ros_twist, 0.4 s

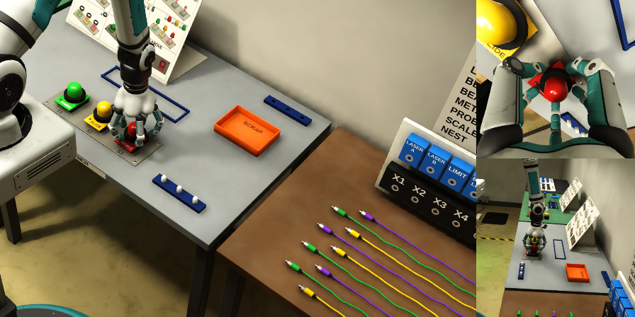R 488 68 42, 0 -1 -100, 5 -100 1, 64, tips 0 -40 146, 38 -12 146, 23 32 147, -24 32 147, -38 -12 146. Base. Camera -356 -773 1214, 59 36 -72, 63 -77 13

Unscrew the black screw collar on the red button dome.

twist: {linear: {x: 0.002, y: 0.001, z: -0.001}, angular: {x: 0.01, y: 0.00, z: 0.02}}
gripper: {position: 0.057}
thumb: {thumb_x: 0.000, thumb_y: 0.008, thumb_z: 0.000}
index: {index_x: -0.008, index_y: 0.002, index_z: 0.000}
middle: {middle_x: -0.008, middle_y: -0.013, middle_z: -0.002}
ring: {ring_x: 0.007, ring_y: -0.008, ring_z: 0.000}
little: {little_x: 0.011, little_y: 0.002, little_z: 0.001}
cmd_vel: {linear: {x: 0.000, y: 0.000}, angular: {z: 0.000}}
